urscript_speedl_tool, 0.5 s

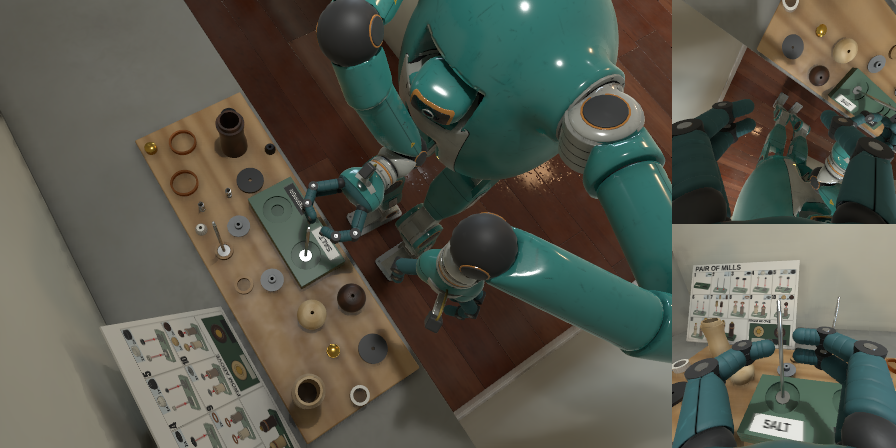R 39 855 304, -74 1 -67, -67 -3 74, 17, tips 0 -18 130, 12 16 131, -12 16 130. L 210 761 173, 0 100 0, -90 0 44, 73, tips 0 51 146, 12 -39 141, -12 -39 141. Base. Camera 1010, 8 94 34, 100 -9 0

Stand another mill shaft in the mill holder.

speedl(in_tool([-0.031, 0.170, 0.065, -0.21, -0.01, 0.04]), a=5) # right
rq_move(219) # right
set_thumb([0.000, 0.000, 0.000]) # right
set_index([0.000, 0.000, 0.000]) # right
set_middle([0.000, 0.000, 0.000]) # right
speedl(in_tool([0.053, 0.013, 0.144, 0.00, 0.01, -0.73]), a=5) # left
rq_move(144) # left
set_thumb([0.000, -0.021, -0.024]) # left
set_index([0.000, 0.002, -0.005]) # left
set_middle([0.000, 0.002, -0.005]) # left
set_base([0.000, 0.000, 0.000])
